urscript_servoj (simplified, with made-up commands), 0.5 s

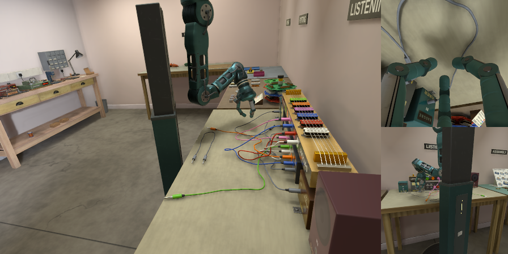R joints -33 -11 124 -42 -113 -82, 322 75 88, 17 9 -98, -20 98 5, 28, tips 0 -22 152, 20 12 153, -19 11 153. Torso joints 811. Base. Camera -30 -1035 505, 3 92 -38, 99 -7 -10
servoj([-0.5806, -0.1840, 2.1712, -0.7318, -1.9806, -1.4284])
rq_move(206)
set_thumb([0.000, -0.022, 0.152])
set_index([0.020, 0.012, 0.153])
set_middle([-0.019, 0.011, 0.153])
set_torso([0.811])
set_base([0.000, 0.000, 0.0000])

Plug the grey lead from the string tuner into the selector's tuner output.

servoj([-0.4901, -0.2202, 2.1711, -0.7462, -1.8279, -1.6369])
set_thumb([0.000, -0.023, 0.152])
set_base([0.000, 0.000, -0.0001])
